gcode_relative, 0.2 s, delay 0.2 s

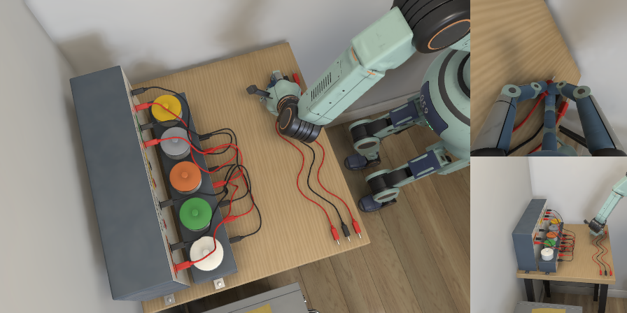R 458 -144 16, -1 -77 -64, -87 -31 38, 4, tips 0 -11 144, 5 3 142, -10 9 146. Camera 668 385 1026, -6 -33 -94, -97 22 -2

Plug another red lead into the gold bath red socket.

G91 G1 X-0.4 Y1.9 Z13.4 A0.0 B0.0 C0.0 S0.0
M100 (index) 1.4 1.2 1.3
M100 (middle) -1.9 0.1 0.6
